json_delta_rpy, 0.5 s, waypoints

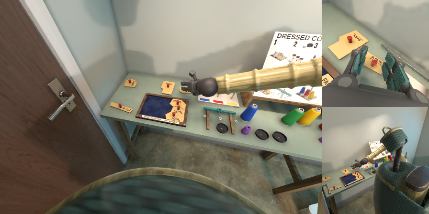R 772 -57 863, 75 31 -58, 38 -92 0, 49. Camera 129 11 1359, 66 10 -74, 15 -99 0

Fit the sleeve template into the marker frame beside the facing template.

{"arm": {"position": {"x": 12.0, "y": 5.5, "z": -19.3}, "rotation": {"roll": 0.0, "pitch": -0.1, "yaw": 0.0}, "grip": 0.32}}
